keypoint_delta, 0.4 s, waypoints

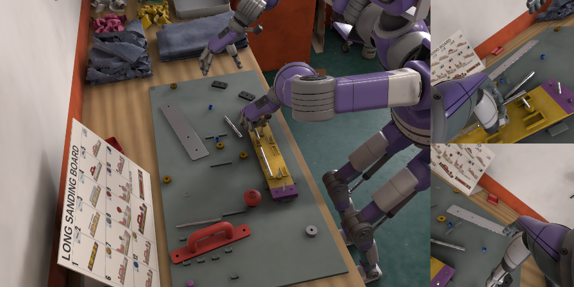R -27 754 1130, 0 100 0, -98 0 -19, 96, tips 15 -12 123, 21 106 124, 4 106 125, -13 107 122. L 63 873 954, -7 100 2, 97 7 23, 0, tips 18 -35 106, 19 -55 108, 6 -45 62, -11 -43 56. Base. Camera 915, -5 70 72, 100 7 0

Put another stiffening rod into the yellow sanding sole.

R500500500t500500500i500500500m500500500r500500500 L501513499503500504495499503t500496498i501505497m500500500r500500500 B500500500
